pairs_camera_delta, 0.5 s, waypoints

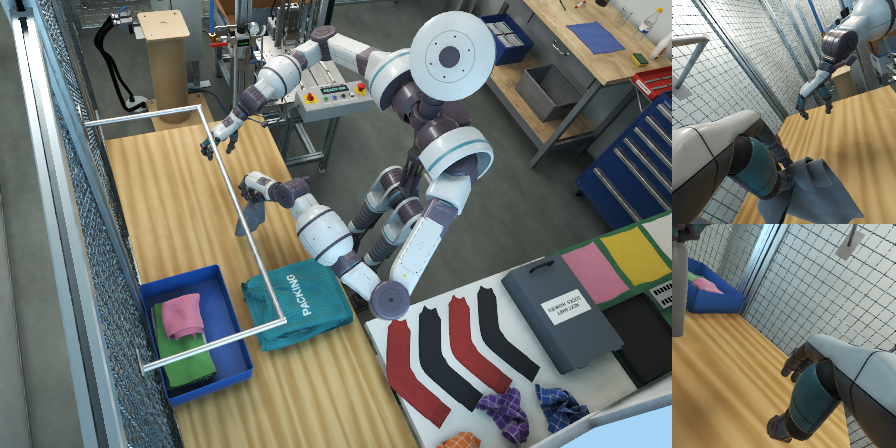R -465 -284 1909, -36 63 69, -69 32 -65, 71, tips 21 13 154, 30 103 154, 5 104 155. L -293 -99 1692, -37 39 84, 75 66 3, 3, tips 19 -43 153, 31 -67 155, 6 -67 155. Base. Camera 1669, 19 -54 -82

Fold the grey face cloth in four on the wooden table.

R: position x=+0 y=+0 z=+0 grip=+1 thumb thumb_x=+0 thumb_y=-1 thumb_z=+0 index index_x=+0 index_y=+0 index_z=+1 | L: position x=-30 y=+9 z=+33 rotation rx=-0.4 ry=+1.1 rz=-1.0 grip=-3 thumb thumb_x=+4 thumb_y=-20 thumb_z=-7 index index_x=-1 index_y=+14 index_z=-5 middle middle_x=+0 middle_y=+7 middle_z=-4 | base forward=+0 left=+0 turn_left=+0.0
